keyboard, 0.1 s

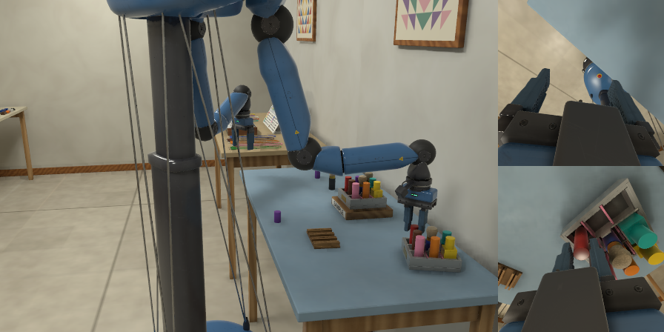R 472 543 1238, 0 100 0, 78 0 -63, 29. L -33 463 1970, 0 100 0, 62 0 -79, 94. Base. Camera 625, 0 27 96, 100 1 0

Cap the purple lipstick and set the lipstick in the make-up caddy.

R> a3 r11 w2
